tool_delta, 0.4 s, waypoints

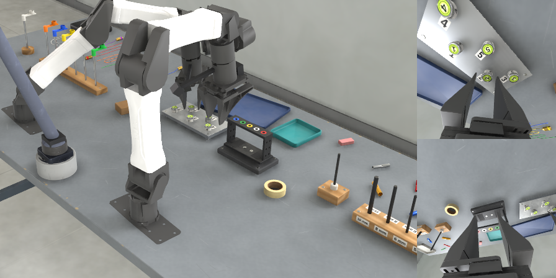R 35 722 1329, 13 99 11, -64 0 77, 42. L -28 849 1628, 10 99 7, -97 8 22, 40. Camera 885, 1 51 86, 100 -3 0

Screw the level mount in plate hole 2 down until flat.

R500500500 L494503505490504416500
